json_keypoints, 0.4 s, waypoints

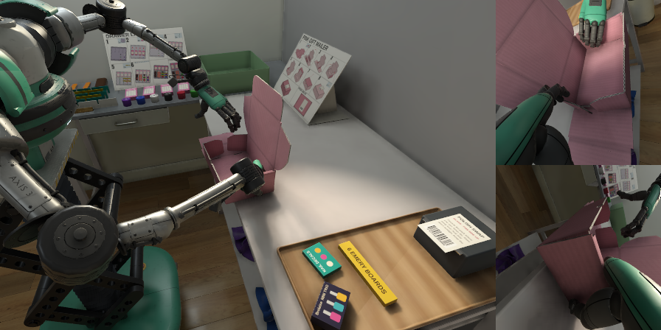R 547 -124 798, 50 14 -86, -18 98 6, 5, tips 17 42 122, 20 62 124, 4 62 125, -12 61 121, -27 62 109. L 480 184 867, -3 4 -100, -64 77 4, 96, tips 15 37 107, 21 -130 107, 3 -130 108, -12 -131 104, -31 -124 84. Base. Camera 364 -721 1346, 20 78 -59, 96 -27 -3
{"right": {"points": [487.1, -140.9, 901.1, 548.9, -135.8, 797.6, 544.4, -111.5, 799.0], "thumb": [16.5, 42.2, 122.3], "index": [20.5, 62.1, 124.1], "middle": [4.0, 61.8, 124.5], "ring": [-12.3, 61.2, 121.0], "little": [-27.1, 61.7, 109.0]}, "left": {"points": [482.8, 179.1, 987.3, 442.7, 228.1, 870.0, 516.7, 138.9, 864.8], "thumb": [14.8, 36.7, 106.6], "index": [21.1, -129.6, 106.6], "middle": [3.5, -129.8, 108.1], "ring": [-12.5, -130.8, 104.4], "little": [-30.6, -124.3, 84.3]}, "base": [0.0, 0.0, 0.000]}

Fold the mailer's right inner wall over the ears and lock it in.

{"right": {"points": [481.7, -144.8, 877.6, 547.4, -138.1, 776.9, 543.6, -118.5, 777.7], "thumb": [18.5, 66.2, 110.3], "index": [20.4, 49.7, 120.1], "middle": [4.0, 54.8, 121.6], "ring": [-12.3, 58.2, 120.0], "little": [-27.2, 61.6, 109.0]}, "left": {"points": [485.0, 178.4, 986.6, 444.6, 227.5, 869.5, 518.6, 138.3, 864.0], "thumb": [15.7, 36.0, 106.4], "index": [21.2, -129.4, 106.9], "middle": [3.5, -129.9, 108.5], "ring": [-12.4, -131.3, 104.8], "little": [-30.8, -125.5, 82.5]}}
